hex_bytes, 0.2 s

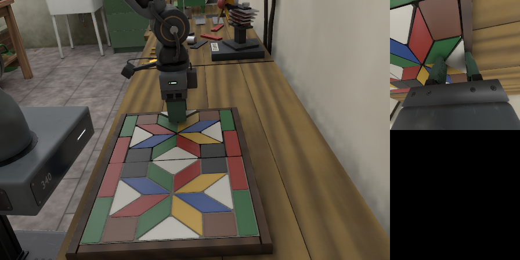R -60 338 676, 0 100 0, -1 0 100, 40. Camera 365, -3 50 87, 100 6 0

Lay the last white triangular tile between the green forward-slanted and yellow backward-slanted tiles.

8018018008197F57E468E
